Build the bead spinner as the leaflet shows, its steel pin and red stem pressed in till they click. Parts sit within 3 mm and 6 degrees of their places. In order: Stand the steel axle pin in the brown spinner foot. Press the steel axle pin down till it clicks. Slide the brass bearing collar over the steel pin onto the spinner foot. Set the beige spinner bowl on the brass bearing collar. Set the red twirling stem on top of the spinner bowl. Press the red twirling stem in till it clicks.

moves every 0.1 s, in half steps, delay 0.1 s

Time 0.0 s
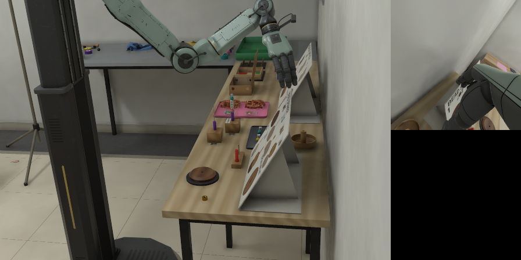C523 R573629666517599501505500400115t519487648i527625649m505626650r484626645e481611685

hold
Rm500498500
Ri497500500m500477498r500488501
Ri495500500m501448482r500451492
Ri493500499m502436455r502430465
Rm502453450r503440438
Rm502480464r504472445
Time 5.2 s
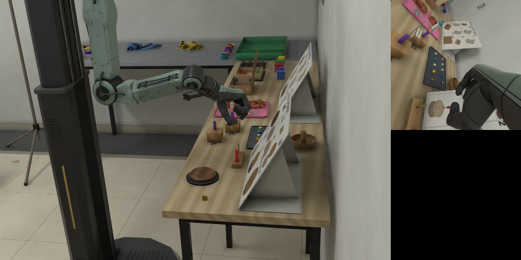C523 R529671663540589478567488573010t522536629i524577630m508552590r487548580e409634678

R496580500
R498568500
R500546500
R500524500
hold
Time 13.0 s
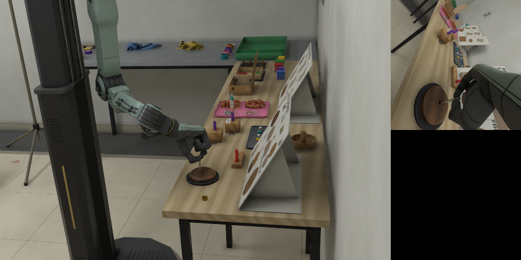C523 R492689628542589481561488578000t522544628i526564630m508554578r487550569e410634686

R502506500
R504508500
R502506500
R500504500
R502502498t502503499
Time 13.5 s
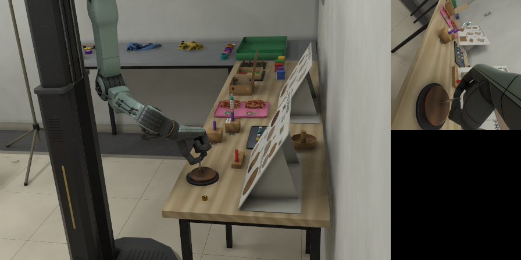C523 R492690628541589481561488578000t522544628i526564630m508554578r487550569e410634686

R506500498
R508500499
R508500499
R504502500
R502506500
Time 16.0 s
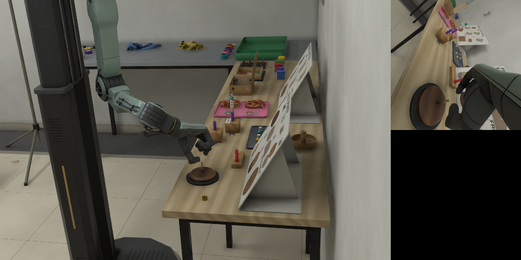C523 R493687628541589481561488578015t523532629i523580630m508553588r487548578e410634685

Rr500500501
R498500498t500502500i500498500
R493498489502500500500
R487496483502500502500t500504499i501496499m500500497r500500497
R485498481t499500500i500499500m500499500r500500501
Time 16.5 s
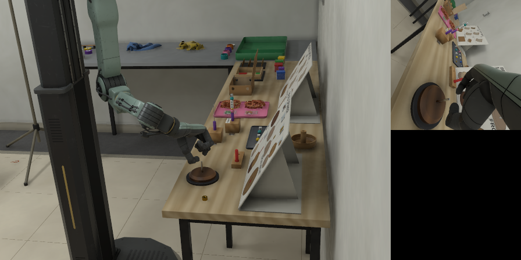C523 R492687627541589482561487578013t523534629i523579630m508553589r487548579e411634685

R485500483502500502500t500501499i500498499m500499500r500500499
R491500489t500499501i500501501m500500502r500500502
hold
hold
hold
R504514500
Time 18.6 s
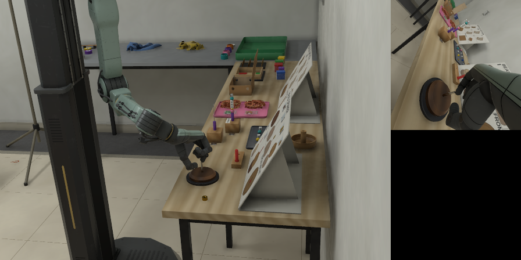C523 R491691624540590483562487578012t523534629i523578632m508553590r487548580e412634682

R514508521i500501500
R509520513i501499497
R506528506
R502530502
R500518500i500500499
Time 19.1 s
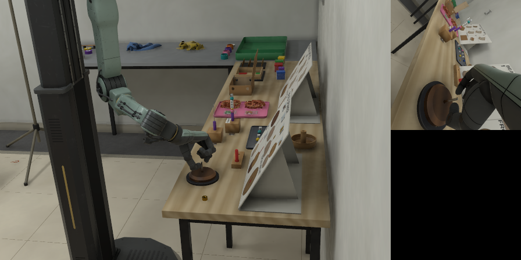C523 R494695628540590483562487578012t523534629i524578631m508553590r487548580e411634684

hold
hold
Rt500502500i500498500
Rt499505500i500495500
hold
Ri501495500
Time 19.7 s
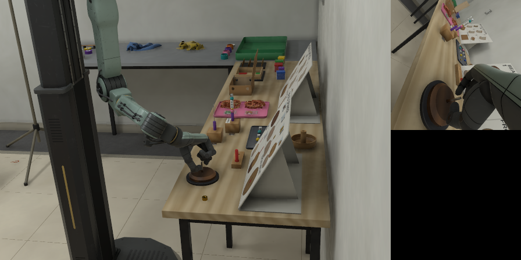C523 R494696628540590483562487578008t522537629i524575631m508553590r487548580e411634683

Ri501495500
Rt501501500i501495500
Rt500502500i500495500
Rt500504500i500495500
Rt500504500i500495500
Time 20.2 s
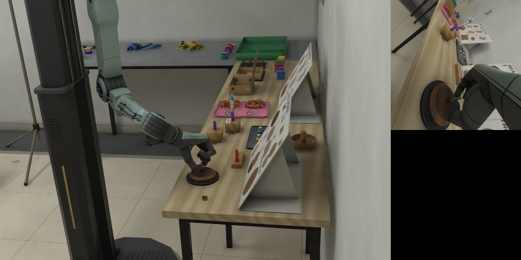C523 R494696628540590483562487578001t522540629i525568631m508553590r487548580e411634683

Rt500505500i500495500
Rt500501499i500499499r500500499
Rt501502498i501498498m500500496r500500497
Rr500500496
R500498500t501505498i501496499m500500496
R500494500m500500496r500500496
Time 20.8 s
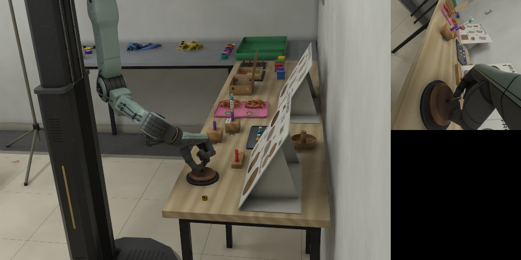C523 R494696628540590483562487578000t522543629i525564630m508553586r487548577e411634683

R500492500m500500496
R500492500i500497498m500500496r500500497
Ri500496497m500500496r500501497
Rr500501497
R498496500m500501497
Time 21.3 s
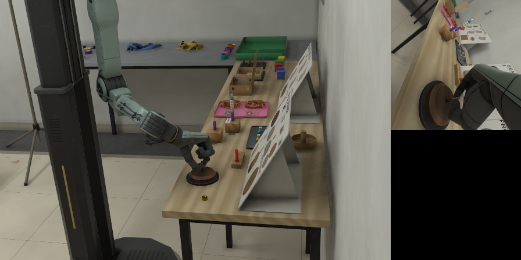C523 R494695628540590483562487578000t523543629i525564631m508553580r487549572e411634683

Rr500501498
hold
hold
hold
R500498500t500503498i501497498
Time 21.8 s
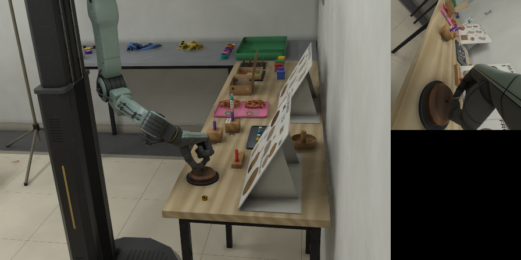C523 R494695628540590483562487578000t523543629i525564631m508554578r487550569e411634683

R500500500t500501499i500499499
Rt500499500i500501500
hold
Rt500499500i500501500
Rt500499500i500501500
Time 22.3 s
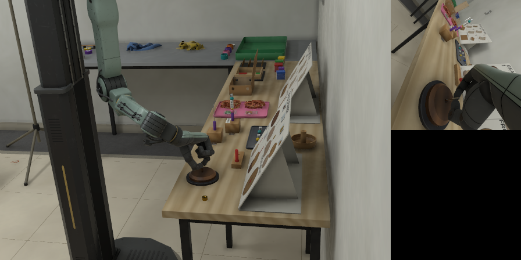C523 R494695628540590483562487578000t522542629i525565631m508554578r487550569e411634683

Rt500497500i499503500
Rt500494499i499508499m500499503r500499503
Rt500491500i499511499m500500503r500499506
Rt500490501i499512499m500499509r500499507
Rt500495500m500499508r500499506
Rt500499499r500499504
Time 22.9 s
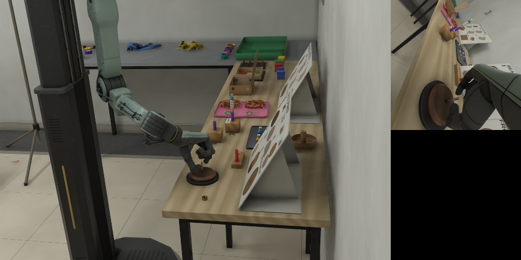C523 R494695628540590483562487578015t522531630i523578630m508553584r487549576e411634683

R500496500t500502499m500500503r500500503
R500490500r500500502
R500478500
R500466502m500500501
R500462500502504500500
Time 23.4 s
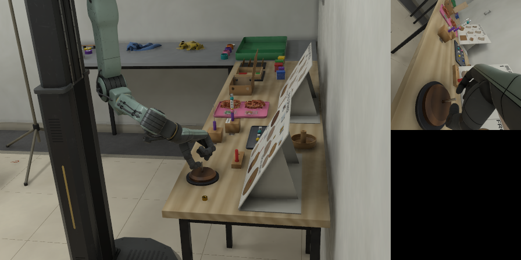C523 R494691628540590483562487578015t522533629i523581630m508552589r487548580e411634684

R500470498508512499500
R500476494514518497500
R499476488518524495500
R499478482520530496500
R500482476520532496500
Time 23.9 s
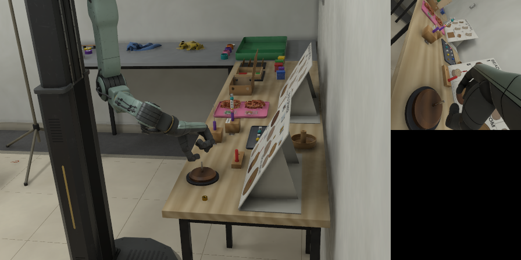C523 R494684626540591487573477565014t522533629i523581630m508552590r487548580e410634685

R500486472520530498500
R500490470520530498500
R500494470520532498500
R500498470518532497500
R498502472518532497500
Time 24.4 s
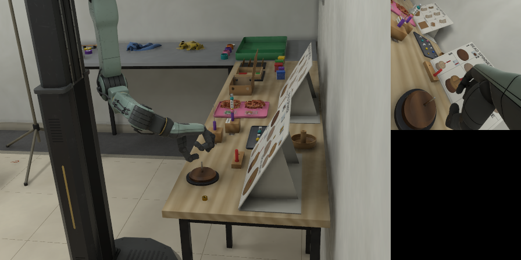C523 R494681619539592493587465535014t522533629i523581630m508552590r487548580e411634685

R498502472518532499500
R500502472518530499500
R500504472518530499500
R498506472518532499500
R498508474518534501500
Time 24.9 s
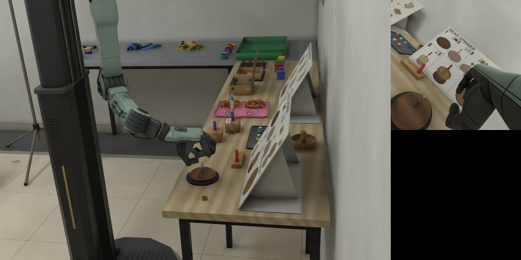C523 R493682611539592499592461501014t522533629i523581630m508552590r487548580e412634686

R498508474518532501500
R500510476516532501500
R500510476516532501500
R498512478516532501500
R498514478516534501500
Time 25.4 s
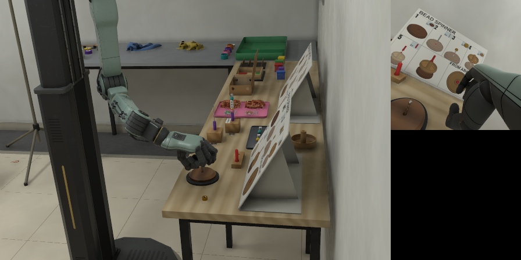C523 R493684604538592503587465466014t522533629i523581630m508552590r487548580e411634687

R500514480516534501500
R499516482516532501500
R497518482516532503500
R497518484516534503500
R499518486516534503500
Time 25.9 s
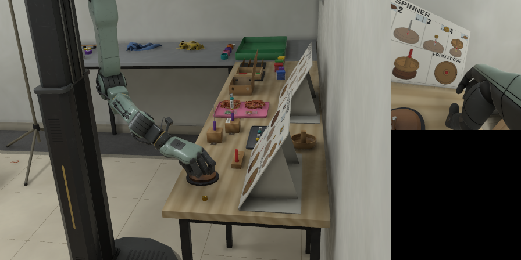C523 R492689598538592506572475435014t522533629i523581630m508552590r487548580e410634688

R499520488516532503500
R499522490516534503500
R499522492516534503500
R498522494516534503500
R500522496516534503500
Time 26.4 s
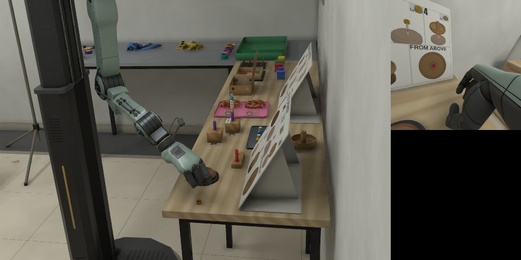C523 R492695596538592509548489413014t522533629i523581630m508552590r487548580e409634688

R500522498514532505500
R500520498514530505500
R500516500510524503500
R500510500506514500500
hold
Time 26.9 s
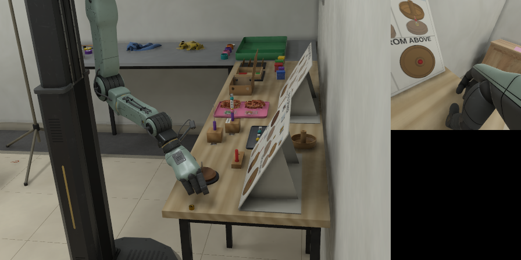C523 R492700595538592510524501403014t522533629i523581630m508552590r487548580e408634686

hold
R474498496502498502500
R447498490504494504500
R425498486
R413500485
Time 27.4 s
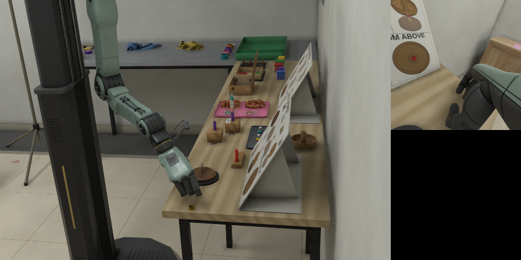C523 R484700594536592513525503403014t522533629i523581630m508552590r487548580e408634687

R421502488498504498500
R440502491496506498500
R468502496
R490502499
hold
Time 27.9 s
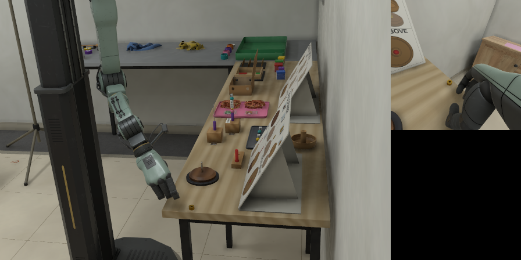C523 R469700592538592510523501403014t522533629i523581630m508552590r487548580e410633694

hold
R515498489500506500500
R530496476500512500500
R545496467500514500500
R553498462500516500500
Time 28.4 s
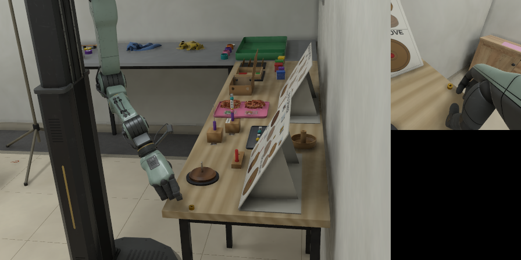C523 R473700588538592508517502401014t522533629i523581630m508552590r487548580e409633692

R544502469500514500500
R530502480500510500500
R515502491
hold
hold
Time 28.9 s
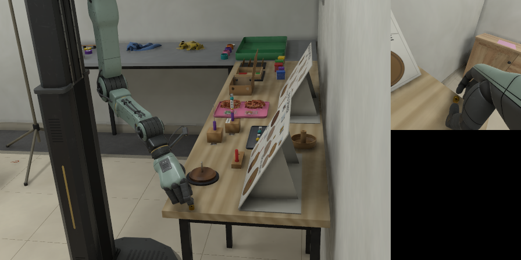C523 R482700582539592505508502400014t522533629i523581630m508552590r487548580e412634683

R499508488
R498518478
R500518478
R499516486
R498520494
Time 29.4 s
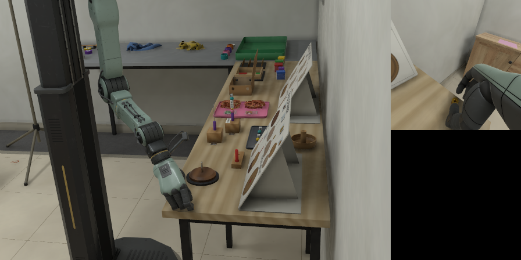C523 R482704578539592505508502400014t522533629i523581630m508552590r487548580e413634680

R498524500
R500518500
R500510500
R500506502
R500506502t500501500i500499500
Rt499504501i500495501
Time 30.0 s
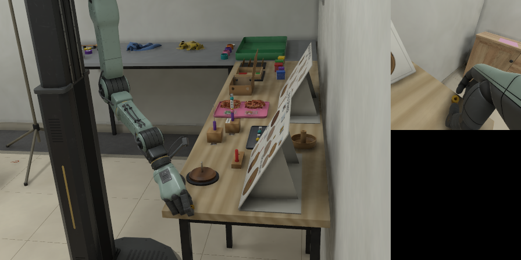C523 R481708578539592505508502400014t523533628i523581630m508552590r487548580e414634679

Ri499500500
hold
Rt500502500
Ri500501500
Rt500502500
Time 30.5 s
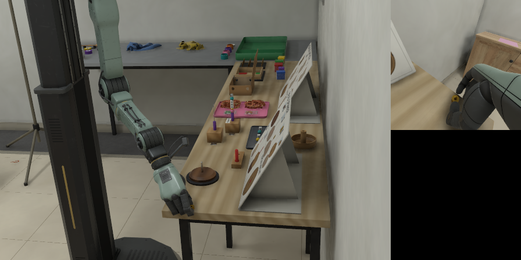C523 R481707578539592505508502400011t523537628i523581630m508552590r487548580e414634679

hold
hold
Rt499502501
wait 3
Rt499497500
Rt499499499i500497499m500500499r500500499
Rt500502499i501495498m500500496r500500496
hold
Rt500502500i501497499m500500496r500500496
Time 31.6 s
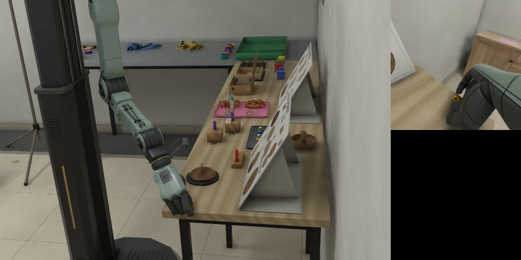C523 R481708577539592505508502400009t523537627i523580630m508552587r487548577e414634679

Rm500500496r500500497
R500498504m500500496r500501497
R500492504
R500488502i500497499r500501498
R500482500t500501500i500498500m500501499
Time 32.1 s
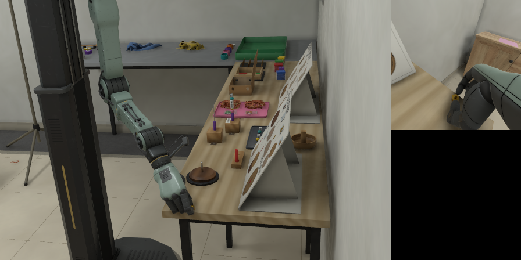C523 R481707578539592505508502400007t523539627i524577629m508552582r487549573e414634679

R500472500t499498501i499501501m500500508r500499507
R500468500t499501501i500498501
R500478500t499502501i500497501
hold
Rt500503500i500496500
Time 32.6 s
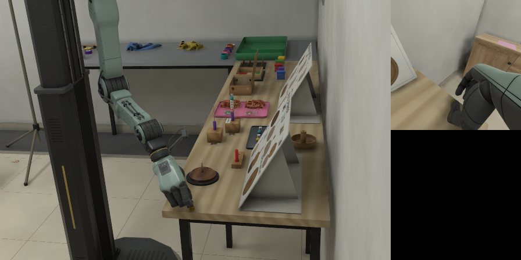C523 R481701578539592505508502400004t522540628i524575630m508552589r487548579e413634680

Rt500503500i500495500
hold
Rt500503500i500495500
Rt500503500i500495500
Rt500503500i500495500
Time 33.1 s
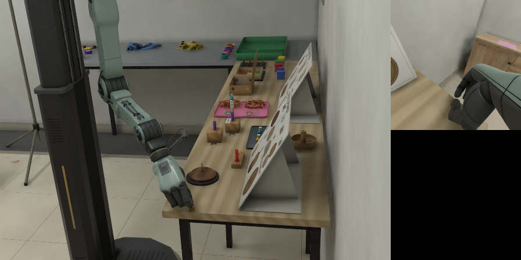C523 R481701578539592505508502400000t522544629i524568631m508552589r487548579e413634680

Rt500499500i500501500
R499500508t500495500i499507500
R499500518t500491500i499511500
R498502522t500489501i498512500
R496502522i499508500
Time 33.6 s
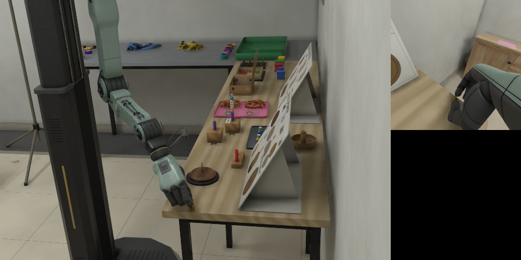C523 R481701580539592505508502400005t522539629i524574631m508552590r487548579e413634682

R499502514t500495500
hold
hold
R500500500
hold
